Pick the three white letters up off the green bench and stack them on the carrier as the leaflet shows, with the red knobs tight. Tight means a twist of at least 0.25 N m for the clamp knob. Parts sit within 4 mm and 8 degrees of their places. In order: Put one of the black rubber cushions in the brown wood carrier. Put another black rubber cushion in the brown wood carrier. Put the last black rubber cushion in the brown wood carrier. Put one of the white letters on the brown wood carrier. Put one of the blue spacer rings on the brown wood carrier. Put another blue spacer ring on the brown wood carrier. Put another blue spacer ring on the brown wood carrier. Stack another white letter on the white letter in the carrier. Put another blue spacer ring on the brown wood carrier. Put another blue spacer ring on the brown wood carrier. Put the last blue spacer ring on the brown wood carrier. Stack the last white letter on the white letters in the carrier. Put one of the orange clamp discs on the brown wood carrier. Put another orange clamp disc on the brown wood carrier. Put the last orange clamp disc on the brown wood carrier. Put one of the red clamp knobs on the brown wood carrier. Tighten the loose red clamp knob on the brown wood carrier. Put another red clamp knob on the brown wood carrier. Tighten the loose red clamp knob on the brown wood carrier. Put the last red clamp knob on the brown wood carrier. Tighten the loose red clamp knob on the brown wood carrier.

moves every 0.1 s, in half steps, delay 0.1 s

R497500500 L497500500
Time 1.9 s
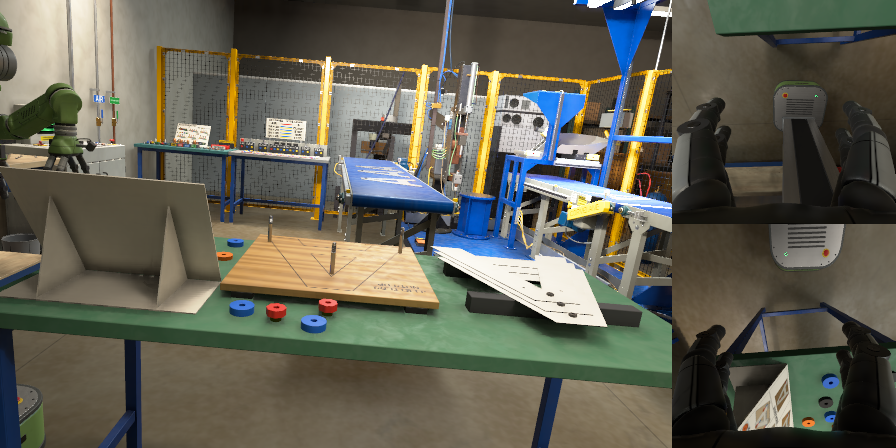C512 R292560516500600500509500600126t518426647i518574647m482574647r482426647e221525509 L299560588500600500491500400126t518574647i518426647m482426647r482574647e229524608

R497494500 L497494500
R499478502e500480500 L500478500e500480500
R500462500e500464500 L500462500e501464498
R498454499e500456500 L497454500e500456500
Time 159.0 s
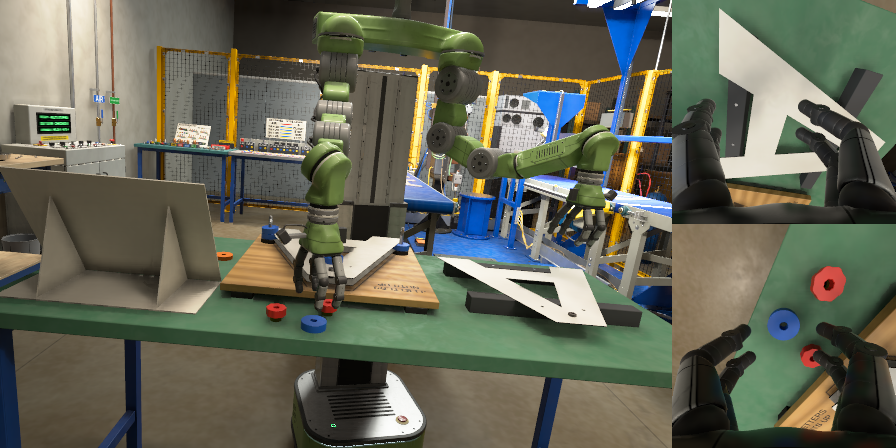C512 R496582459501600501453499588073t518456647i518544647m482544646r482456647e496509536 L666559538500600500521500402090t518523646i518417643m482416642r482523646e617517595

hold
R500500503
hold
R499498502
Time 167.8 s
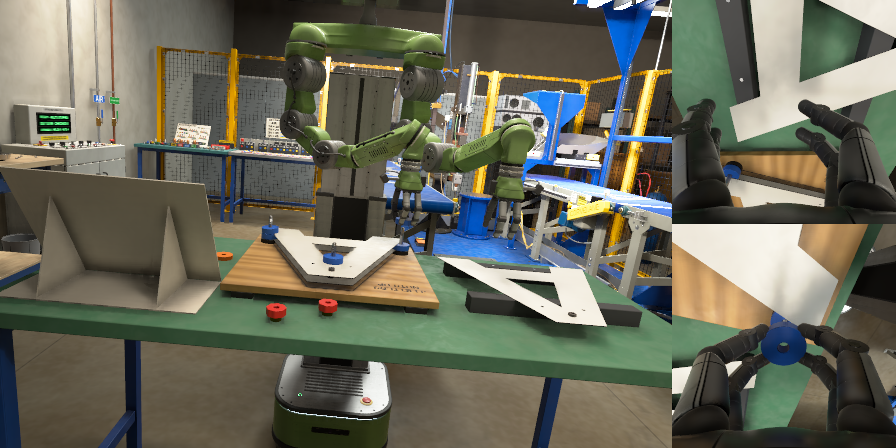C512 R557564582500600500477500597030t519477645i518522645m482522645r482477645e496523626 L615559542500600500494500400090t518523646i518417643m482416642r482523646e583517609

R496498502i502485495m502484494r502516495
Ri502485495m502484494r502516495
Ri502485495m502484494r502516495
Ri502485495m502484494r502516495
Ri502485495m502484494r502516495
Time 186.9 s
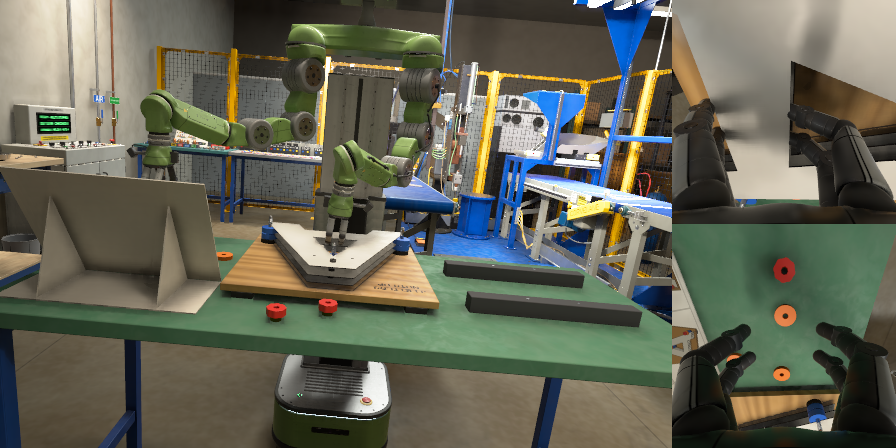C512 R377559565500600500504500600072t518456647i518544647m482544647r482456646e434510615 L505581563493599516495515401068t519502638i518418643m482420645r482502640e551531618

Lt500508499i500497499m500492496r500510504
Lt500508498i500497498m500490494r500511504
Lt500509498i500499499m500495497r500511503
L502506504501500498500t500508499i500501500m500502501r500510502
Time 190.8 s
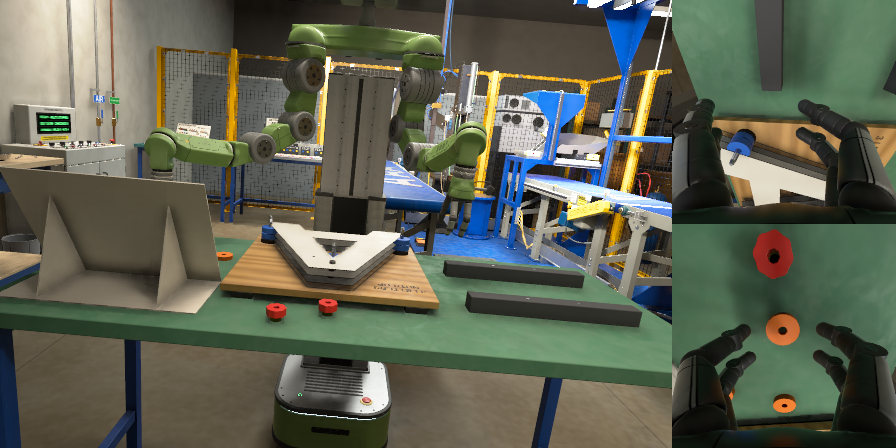C512 R379585566500600500511500599072t518456647i518544647m482544647r482456646e437521618 L590563557496600506497506400091t519523646i518416643m482416642r482523646e571519625

L607488526495500496500
L603486531497500495500
L601486537
L598484540497500498500
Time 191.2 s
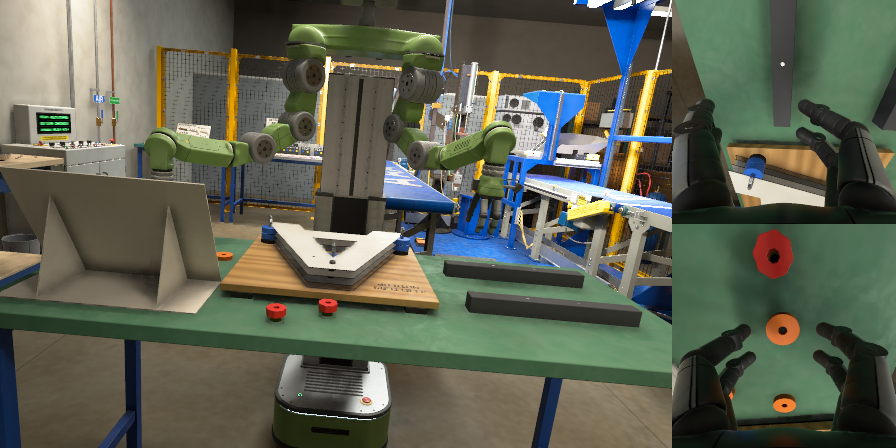C512 R379585566500600500511500599072t518456647i518544647m482544647r482456646e437521618 L615560564498600503497503400091t519523646i518416643m482416642r482523646e577516626

L596482541497498498500
L588486537498498496500
Re500502500 L573492533498500496500e520472501
L550502524
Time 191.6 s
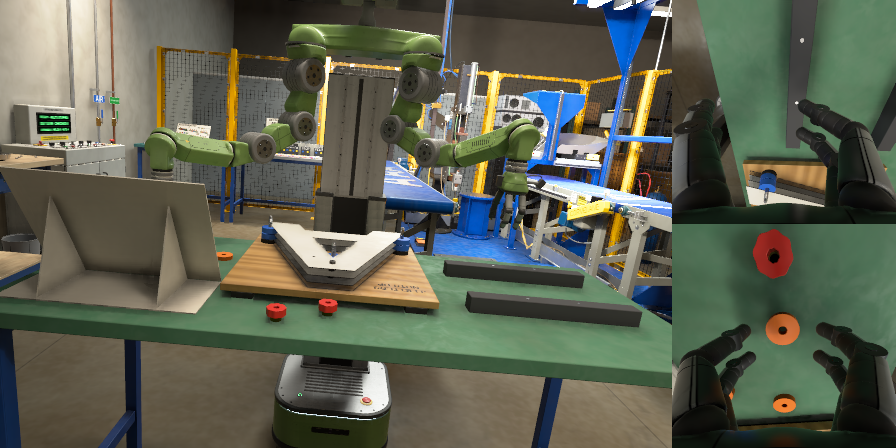C512 R379585566500600500511500599072t518456647i518544647m482544647r482456646e437521618 L631557571499600501498501400091t519523646i518416643m482416642r482523646e581514626

L527512514
L511510506
L503502502
hold
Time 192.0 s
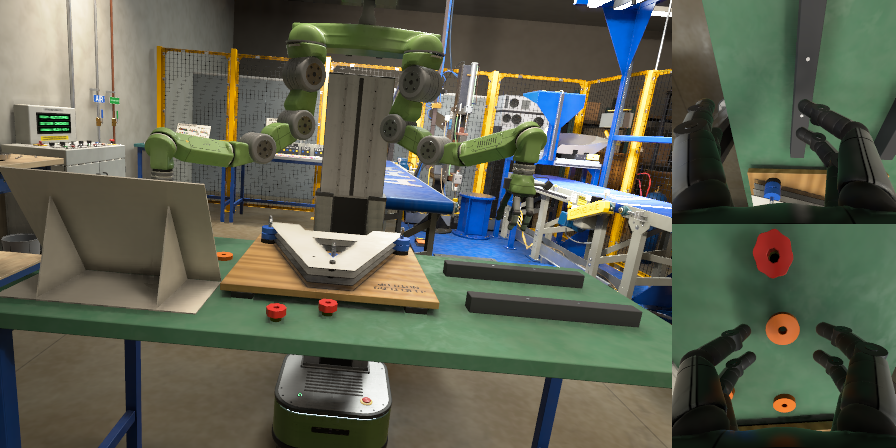C512 R379585566500600500511500599072t518456647i518544647m482544647r482456646e437522618 L637559573500600501497501400091t519523646i518416643m482416642r482523646e583512626

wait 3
L499500502
hold
hold
L500500503
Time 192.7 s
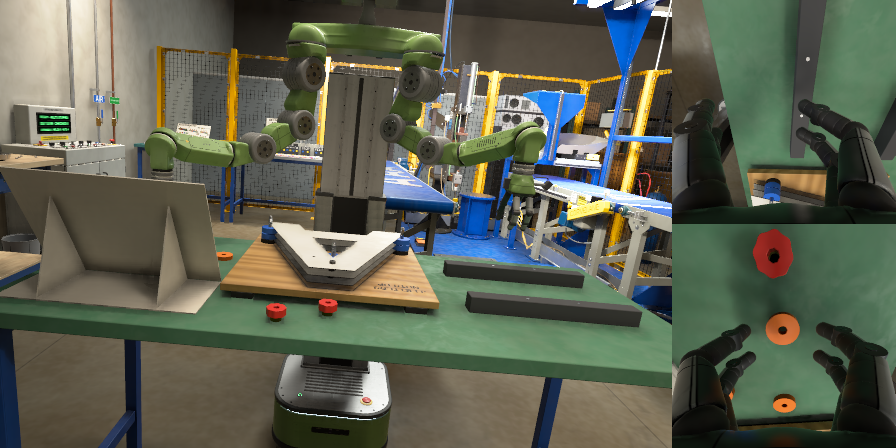C512 R379585566500600500511500599072t518456647i518544647m482544647r482456646e437522618 L636559573501600501497501400091t519523646i518416643m482416642r482523646e583512626

hold
R502500501t500502500i500497500m500497500r500503500e500514500
R502508501t500508500i500492500m500492500r500509500e500516500
R502520501t500512500i500488500m500488500r500512500e500510500
R500536500t500512500i500488500m500488500r500512500
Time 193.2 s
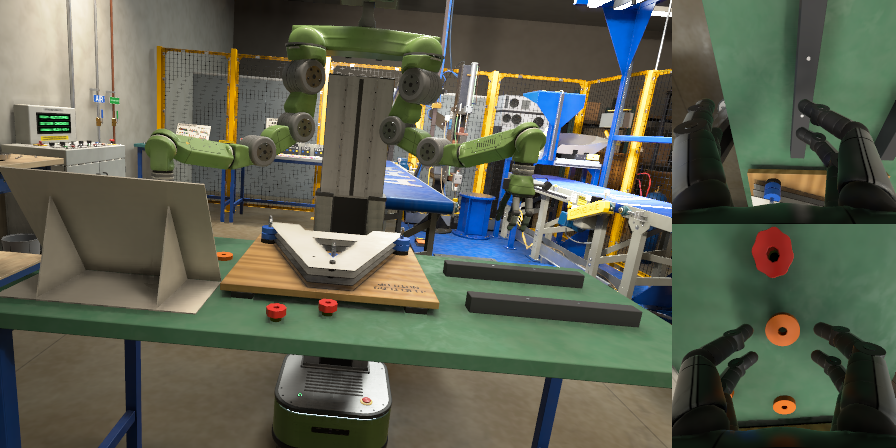C512 R379587566500600500511500599059t518463647i518537647m482537647r482463646e437524617 L636559573500600501497501400091t519523646i518416643m482416642r482523646e583513626

R502550501t500512500i500488500m500488500r500512500
R500542500t500502500i500498500m500498500r500502500
R502528501t500506498i500492498m500492498r500508498
R500512503t500503500i500498500m500497500r500502500
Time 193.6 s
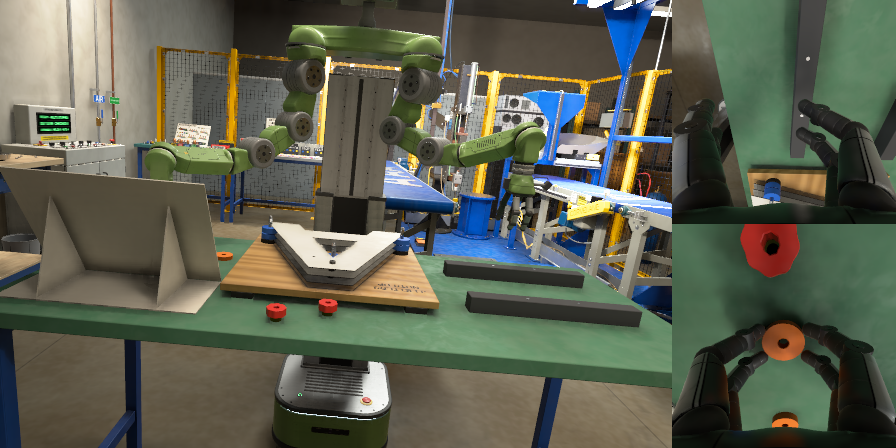C512 R379596566501600500511500599041t518471647i518529646m482528646r482472646e436526617 L636559573500600501497501400091t519523646i518416643m482416642r482523646e583513626

Rt500505500i500496500m500495500r500504500
Rt500499501i500500501m500500501r500500501
Rt500505498i500492498m500493498r500508498
Rt500510496i500485495m500485495r500516495
Rt500513496i500481494m500481494r500520494
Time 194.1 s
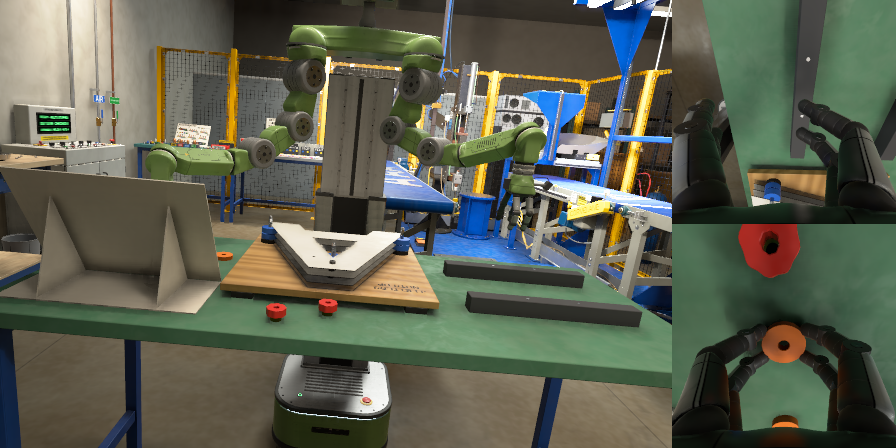C512 R379596566500600500511500599036t518474647i518526646m482526646r482474646e436526617 L637559574500600501497501400091t519523646i518416643m482416642r482523646e583513626

hold
hold
R502488501
R502472501
R506450499
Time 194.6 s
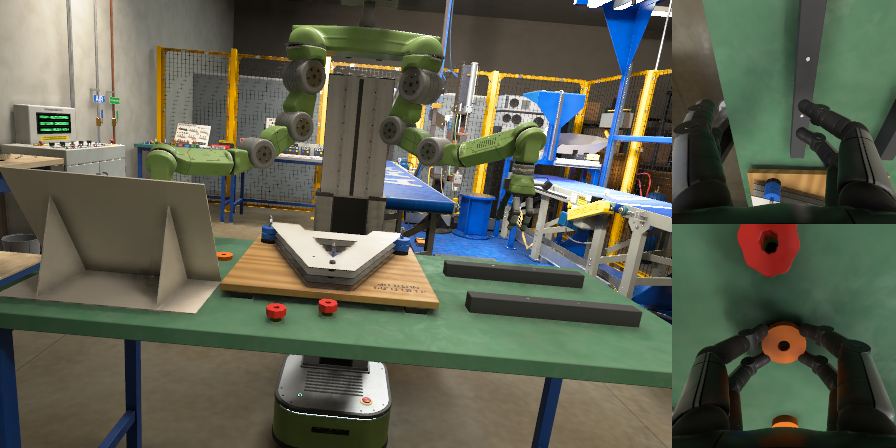C512 R379595566500600500511500599032t519476646i518524645m482524646r482476646e436526617 L636559573500600501497501400091t519523646i518416643m482416642r482523646e583513626

R518440497
R544446487
R573458476
R593466467
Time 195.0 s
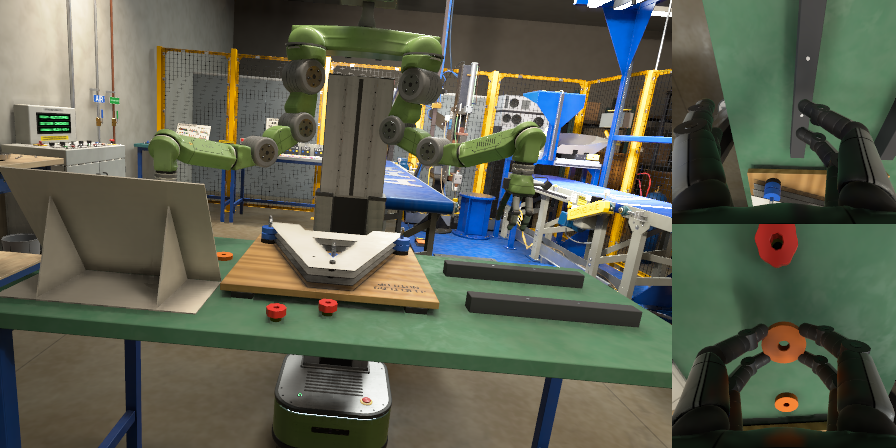C512 R383584564500600500511500599032t519476646i518524646m482524646r482476646e439524618 L636559573501600501497501400091t519523646i518416643m482416642r482523646e583513626

R601468463
R604468463
R604468463
R604470463
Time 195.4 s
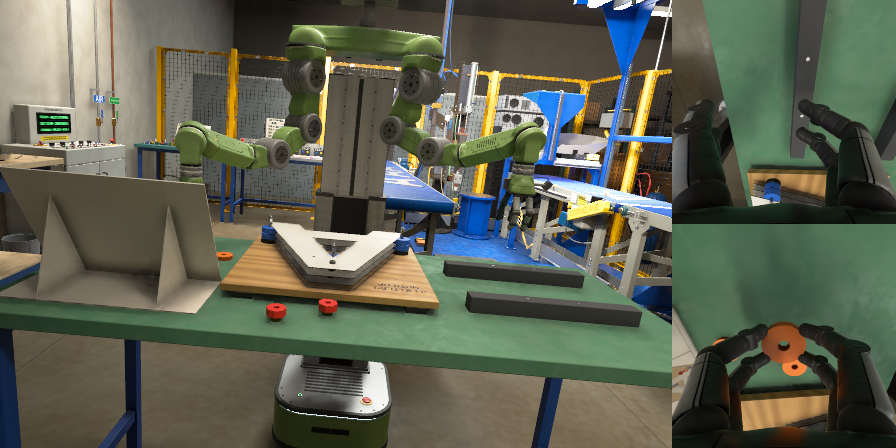C512 R404577557499600500511500599032t519476646i518524645m482524646r482476646e449525619 L637559573501600501497501400091t519523646i518416643m482416642r482523646e583513626

R604472463
R604474463
R604474463
R604476463
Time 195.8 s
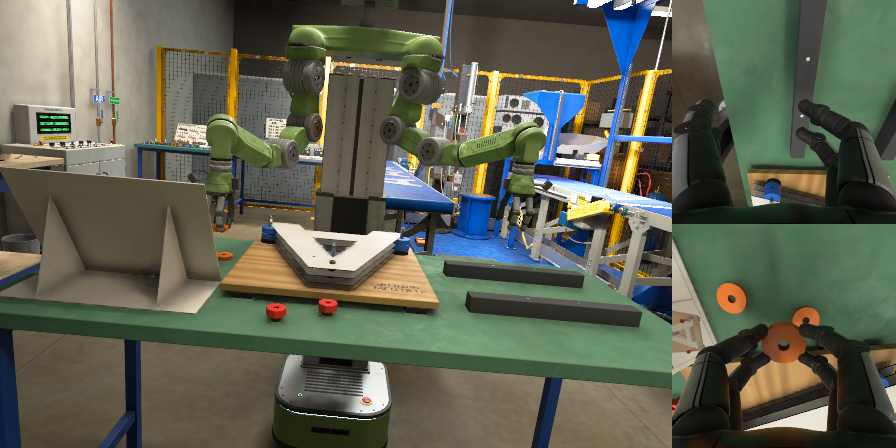C512 R427572549499600500511500599032t519476646i518524645m482524646r482476646e457525618 L637559573501600501497501400091t519523646i518416643m482416642r482523646e583513626

R605480461
R607484462
R604486463
R604486463
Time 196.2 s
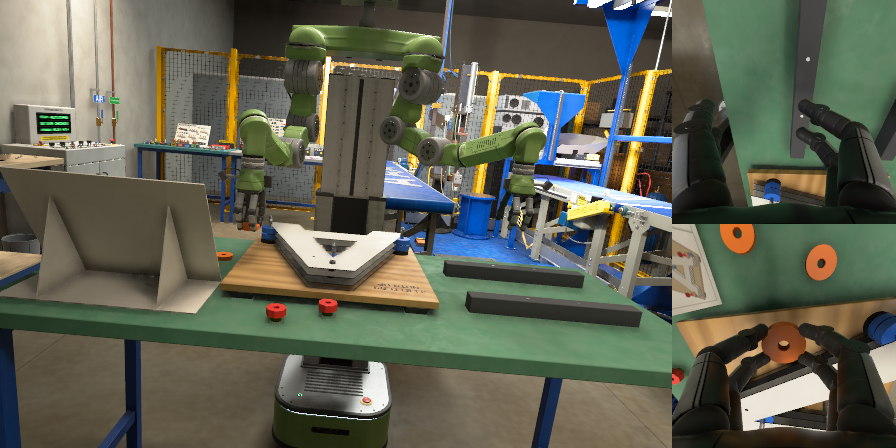C512 R450567541499600500511500599032t519476646i518524645m482524646r482476646e463523614 L637559573500600501497501400091t519523646i518416643m482416642r482523646e583513626

R604486463
R604488463
R604486463
R604486463
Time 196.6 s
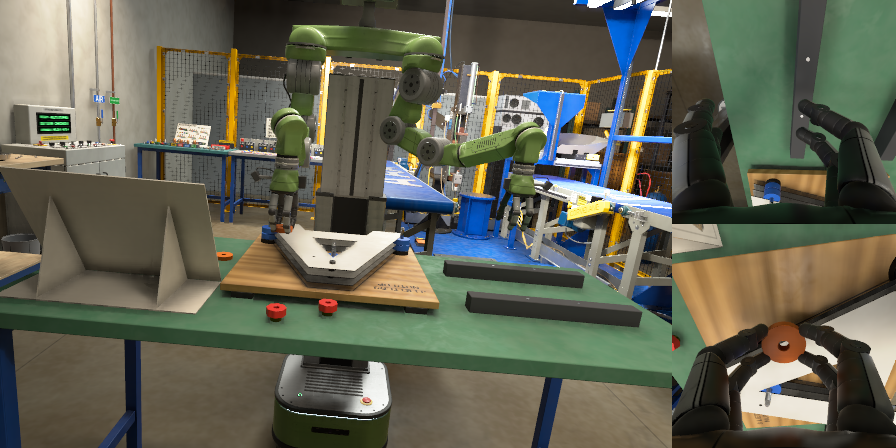C512 R473565532500600500511500599032t519476646i518524645m482524646r482476646e470521607 L637559573500600501497501400091t519523646i518416643m482416642r482523646e583513626

R601486463
R597488465
R585492471
R559502481
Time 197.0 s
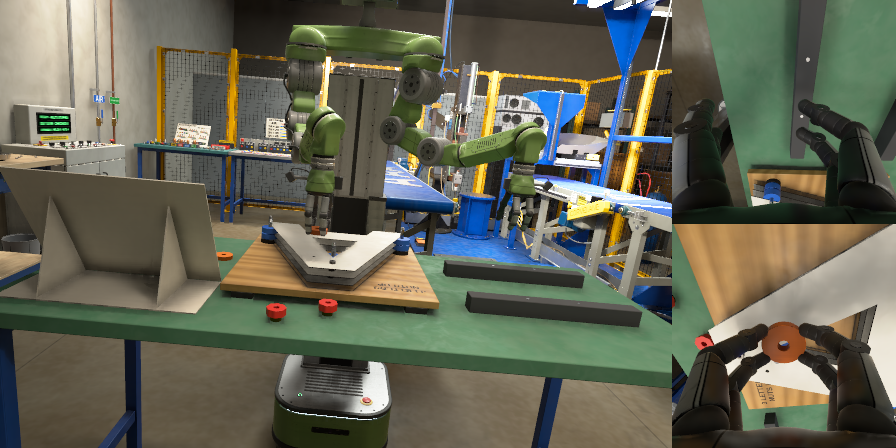C512 R495562524500600501511499599032t519476646i518524645m482524646r482476646e479517597 L637559573500600501497501400091t519523646i518416643m482416642r482523646e583513626

R534510489
R511508496
hold
hold
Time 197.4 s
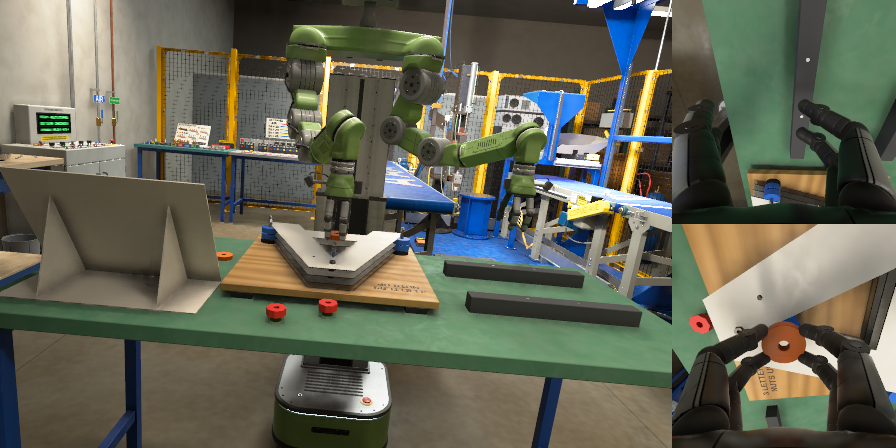C512 R505564521500600501511500599032t519476646i518524645m482524646r482476646e483516594 L637559573500600501497501400091t519523646i518416643m482416642r482523646e583513626

hold
hold
hold
R498498503
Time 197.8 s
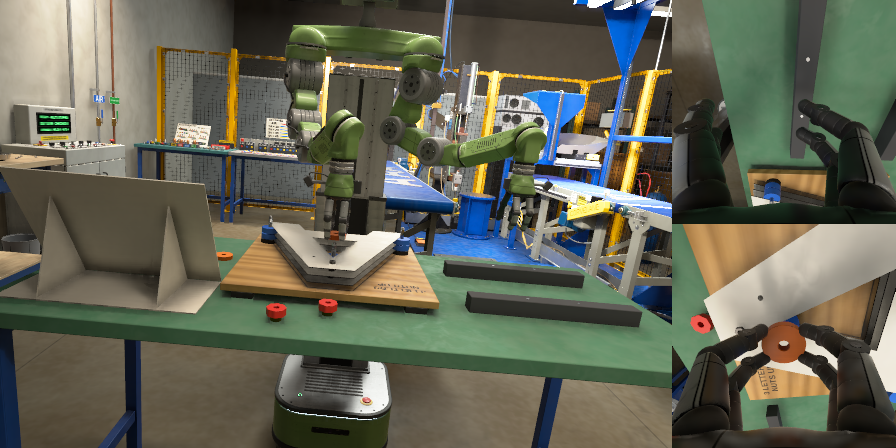C512 R504564521500600500511500599032t519476646i518524645m482524646r482476646e483516594 L637559573500600501497501400091t519523646i518416643m482416642r482523646e583513626

hold
hold
R493512502
R493526502
R496534502
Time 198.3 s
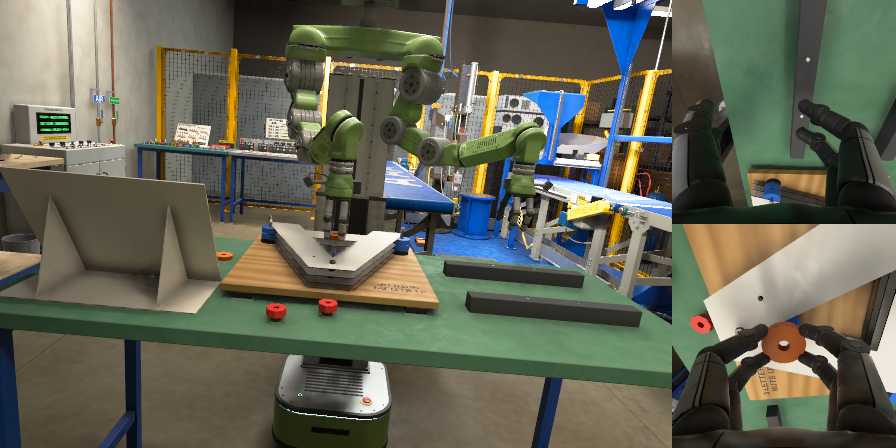C512 R504565521500600500511500599032t519476646i518524645m482524646r482476646e483517594 L637559573500600501497501400091t519523646i518416643m482416642r482523646e583513626

R499536502
R499534502
R498528503
R498516503
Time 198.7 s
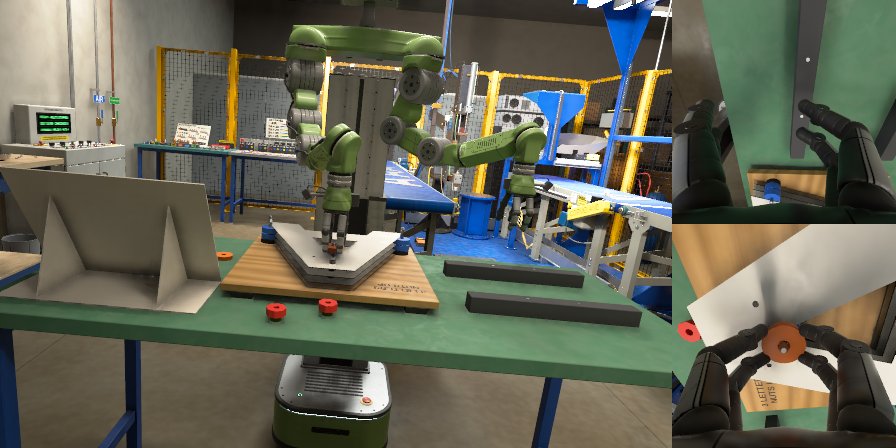C512 R504573521500600500511500599032t519476646i518524645m482524646r482476646e483519595 L637559573500600501497501400091t519523646i518416643m482416642r482523646e583513626

hold
hold
Rt500508497i500487496m500487496r500514495
R498500503t500503499i500496499m500496499r500505499
Rt500499500i500501500m500501500r500499500
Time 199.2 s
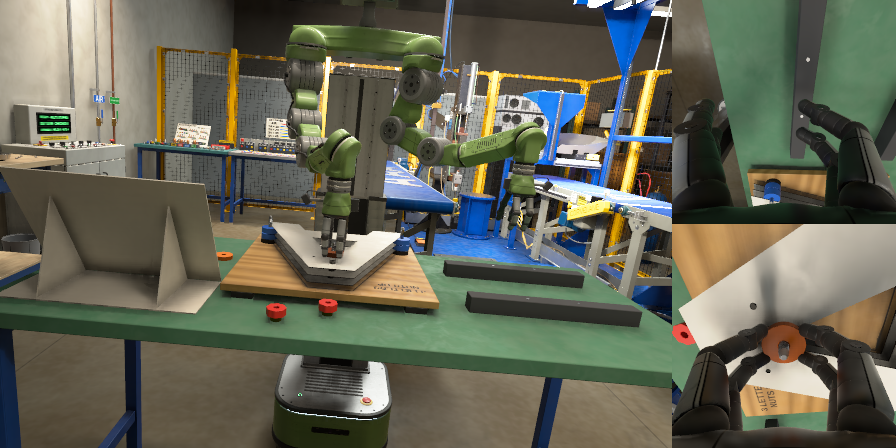C512 R504575521500600500511500599032t519476646i518524646m482524646r482476646e483520595 L637559573500600501497501400091t519523646i518416643m482416642r482523646e583513626

R498496503t500499500i500501500m500501500r500499500
R496486502t500498500i500501500m500501500r500498500
R496472502500502500500t500498500i500502500m500502500r500498500
R496454502t500494500i500506500m500506500r500494500
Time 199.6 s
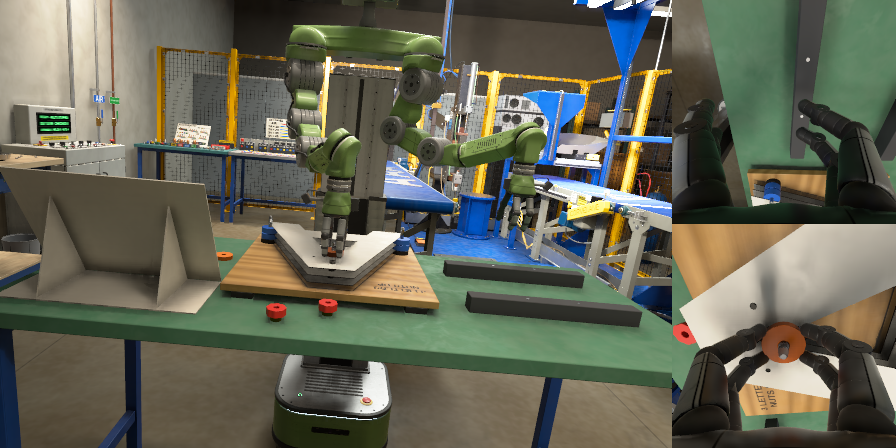C512 R504574521500600500511500599037t519474646i518526646m482526646r482473646e483520595 L637559573500600501497501400091t519523646i518416643m482416642r482523646e583513626

R490442503500506500500t500489500i500512500m500513500r500489500
R471454505500512500500t500485501i500516501m500516501r500484501
R448472507500516500500
R421490509502524501500t500493500
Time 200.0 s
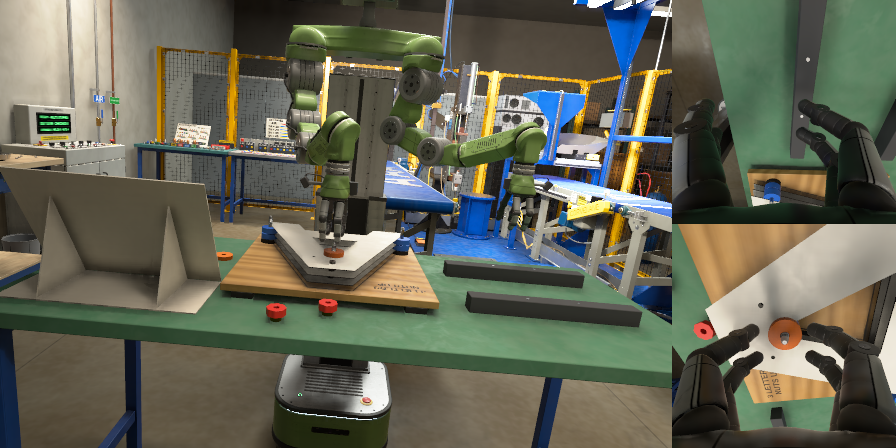C512 R499564521500600499518501598063t519460647i518539646m482539647r482461647e480517595 L637559573500600501497501400091t519523646i518416643m482416642r482523646e583513626

R403498509500532500500i500503500m500503500
R393502512500534500500
R392504514502536501500
R393504512502536501500
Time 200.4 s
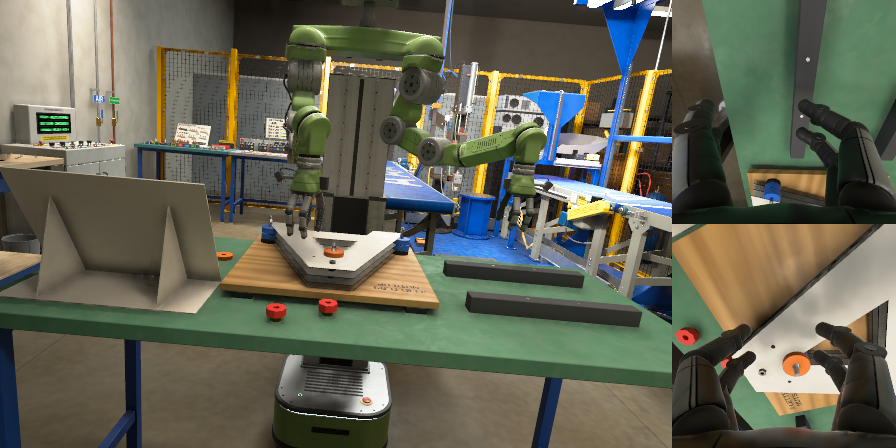C512 R481563522500600499537501593072t519456646i518543647m482544647r482456647e473519598 L637559573500600501497501400091t519523646i518416643m482416642r482523646e583513626

R394504510500536500500
R394504510500536500500
R393506512500536503500
R393508512500534503500
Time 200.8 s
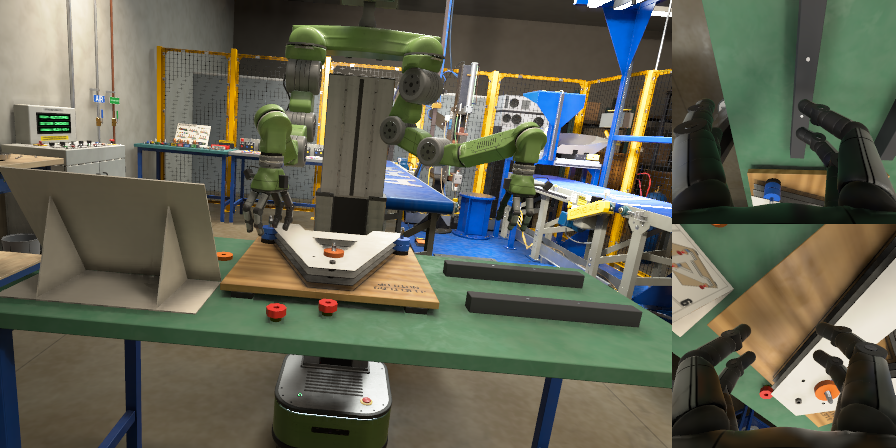C512 R459564524501600500561500579072t519456646i518544647m482544647r482456647e464521599 L637559573500600501497501400091t519523646i518416643m482416642r482523646e583513626

R395512513502536501500
R396520512500536500500
R399528511499536502500
R404538511499536502500
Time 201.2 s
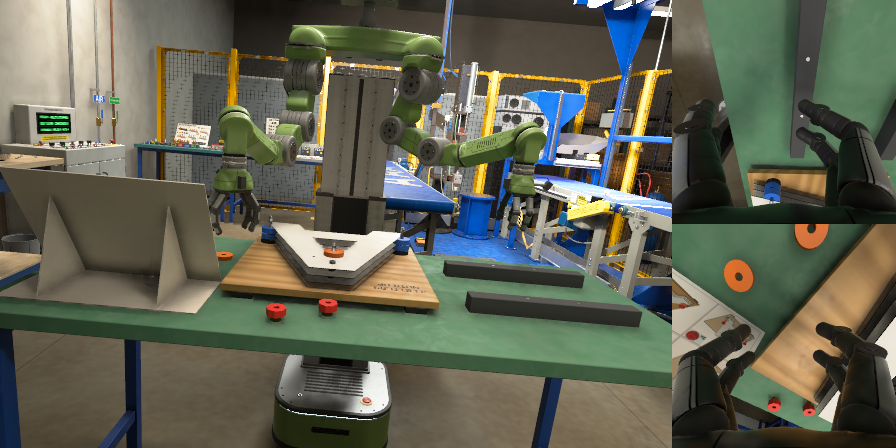C512 R436567526501600500580499560072t519456646i518544647m482544647r482456647e455521599 L637559573500600501497501400091t519523646i518416643m482416642r482523646e583513626

R410548510499534502500
R421554509499530502500
R437552508499524502500
R461542507499516502500
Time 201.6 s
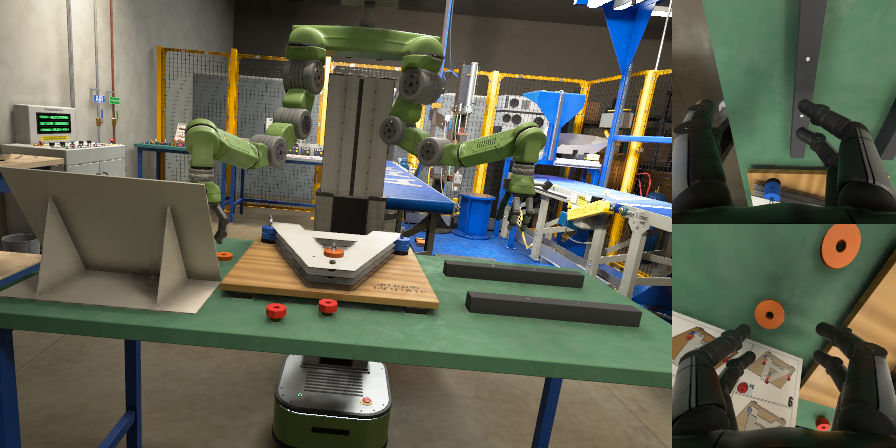C512 R416578528500600500592499538072t519456646i518544647m482544647r482456647e447522598 L637559573500600501497501400091t519523646i518416643m482416642r482523646e583513626

R481530505
R496514502499502502500
hold
R502498501499500502500
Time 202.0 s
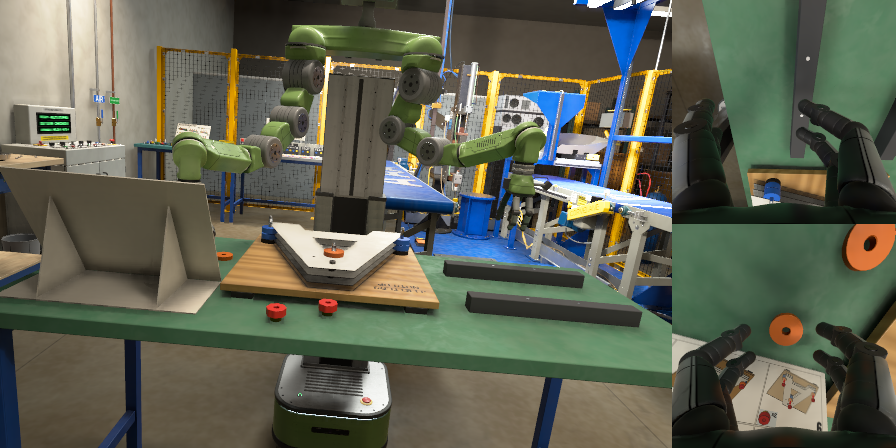C512 R410585528500600500595500531072t519456646i518544647m482544647r482456647e444523597 L636559573500600501497501400091t519523646i518416643m482416642r482523646e583513626

hold
Rt500503500i500497500m500497500r500502500
R502508501t500509500i500492500m500492500r500508500
R503520502t500512501i500488500m500488500r500511500
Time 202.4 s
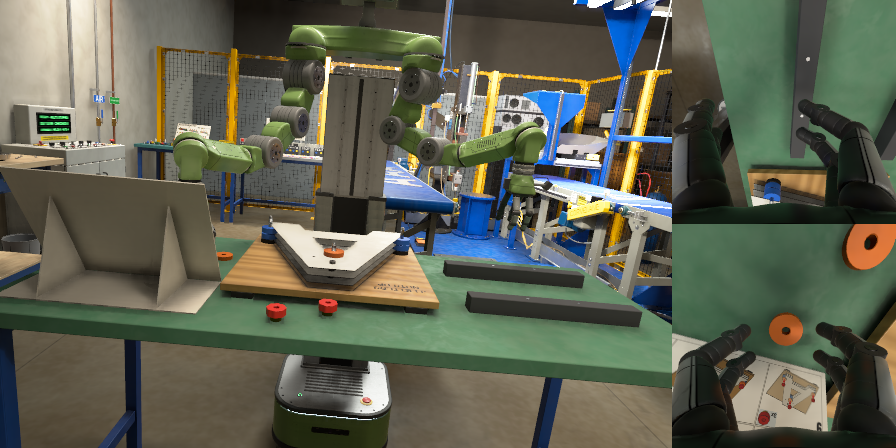C512 R410585528500600500595500531071t519456646i518543647m482544647r482456647e445523598 L637559573500600501497501400091t519523646i518416643m482416642r482523646e583513626

R503538502t500512500i500488500m500488500r500512500
R502548501t500512500i500488500m500488500r500512500
R502540501t500501500i500496500m500496500r500505500
R502528501t500505499i500493498m500492498r500508498
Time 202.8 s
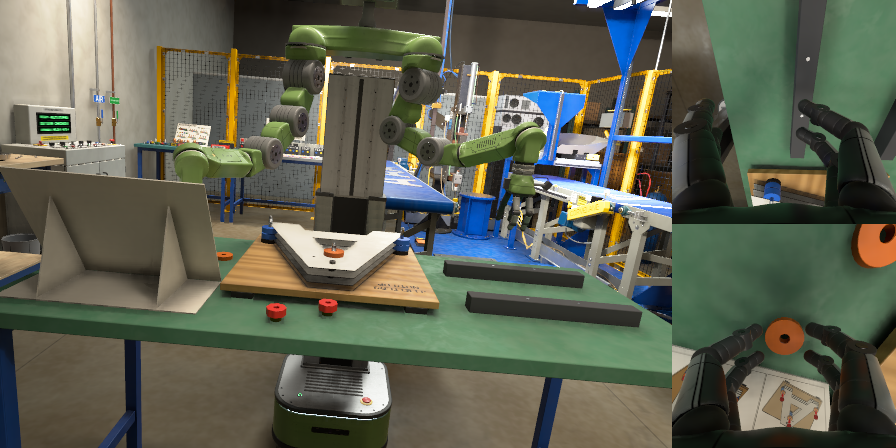C512 R411592528500600500595500531044t519471647i518530647m482531647r482469647e445524597 L637559573500600501497501400091t519523646i518416643m482416642r482523646e583513626

R500512503t500503500i500498500m500497500r500503500
Rt500502499i500497499m500497499r500503499
Rt500506498i500491498m500491498r500510498
Rt500511497i500483495m500483495r500517495
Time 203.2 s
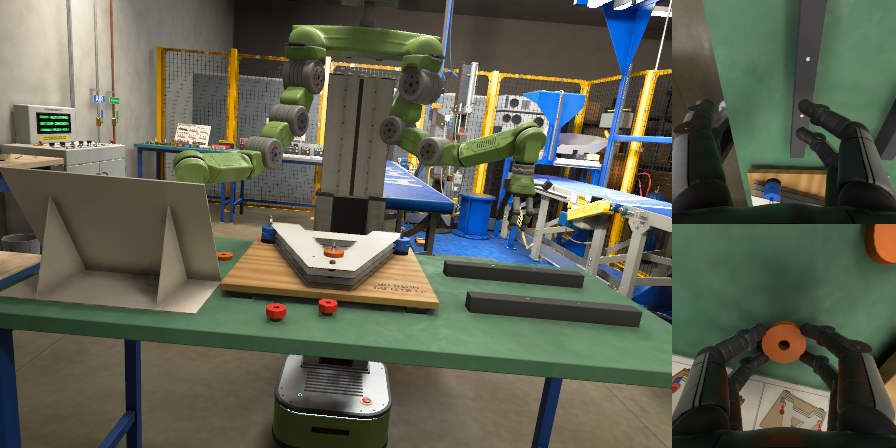C512 R411596528500600500595501531036t519474647i518526646m482526646r482474646e445524597 L637559573500600501497501400091t519523646i518416643m482416642r482523646e583513626

R500502503t500513496i500482494m500481494r500519494
Rm500484495
Ri500484495
hold
